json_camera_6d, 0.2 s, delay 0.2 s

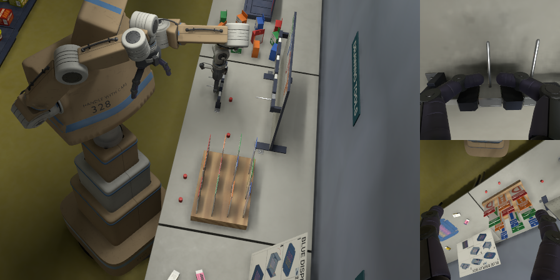R -190 -184 1570, 0 63 78, 71 -55 45, 126, tips 0 -74 146, 0 74 147. L 29 -243 2244, -7 57 82, 16 -80 58, 15, tips 0 16 130, 0 -15 131. Base. Camera 1729, 7 -57 -82
{"right": {"position": [-0.190, -0.184, 1.570], "rotation": [-0.709, -0.552, 0.439, 0.706, -0.550, 0.446], "gripper": 0.126, "thumb": [0.000, -0.074, 0.146], "index": [0.000, 0.074, 0.147]}, "left": {"position": [0.029, -0.243, 2.244], "rotation": [-0.985, -0.171, 0.034, 0.159, -0.801, 0.577], "gripper": 0.015, "thumb": [0.000, 0.016, 0.130], "index": [0.000, -0.015, 0.131]}, "base": [0.000, 0.000, 0.000]}

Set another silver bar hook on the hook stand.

{"right": {"position": [-0.190, -0.184, 1.570], "rotation": [-0.709, -0.552, 0.439, 0.706, -0.550, 0.447], "gripper": 0.126, "thumb": [0.000, -0.074, 0.146], "index": [0.000, 0.074, 0.147]}, "left": {"position": [0.029, -0.242, 2.245], "rotation": [-0.985, -0.171, 0.034, 0.159, -0.802, 0.576], "gripper": 0.004, "thumb": [0.000, 0.009, 0.130], "index": [0.000, -0.009, 0.131]}, "base": [0.000, 0.000, 0.000]}
